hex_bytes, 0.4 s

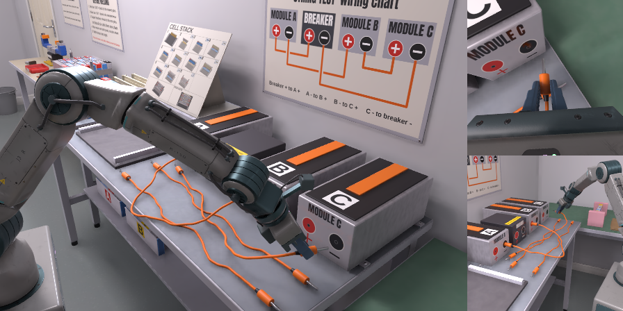R 146 520 638, 56 82 14, 23 1 -97, 17. Camera 1451, 0 43 90, 100 0 0

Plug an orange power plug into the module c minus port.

81C85087F9CD806512FFF
